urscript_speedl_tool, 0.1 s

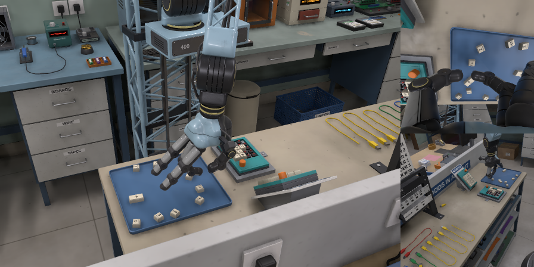R 18 627 780, -8 100 -3, -90 -8 -44, 15, tips 0 -21 158, 30 125 157, 0 18 160, -30 125 157. Camera 686, 1 55 84, 100 -1 0

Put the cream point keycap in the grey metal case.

speedl(in_tool([0.010, 0.037, 0.059, 0.00, 0.00, 0.00]), a=5)
rq_move(229)
set_thumb([0.000, 0.000, 0.000])
set_index([0.000, 0.000, 0.000])
set_middle([0.000, 0.000, 0.000])
set_ring([0.000, 0.000, 0.000])
